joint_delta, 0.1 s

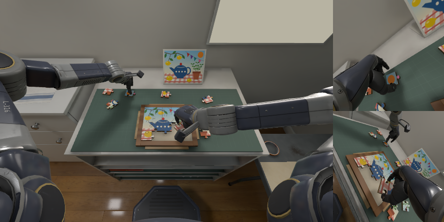R joints 43 96 -106 130 46 -58 73, 376 -64 123, 2 0 -100, 86 51 2, 26, tips 15 18 124, 15 75 125, 6 43 69, -10 41 61, -21 40 55. L joints 29 96 -124 69 72 -35 61, 662 203 63, 2 1 -100, -100 -3 -2, 32, tips 15 -14 124, 15 -80 126, 6 -43 74, -10 -41 66, -22 -39 59. Torso joints 614. Base. Head 0 54. Camera 107 1 606, 59 0 -81, 0 -100 0

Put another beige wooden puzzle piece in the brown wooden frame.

R427503446407558679303485t500505499i500496499m500500500r500500500l500500500 L535475510473576562325501t500500500i500500500m500500500r500500500l500500499 T502 B500500500
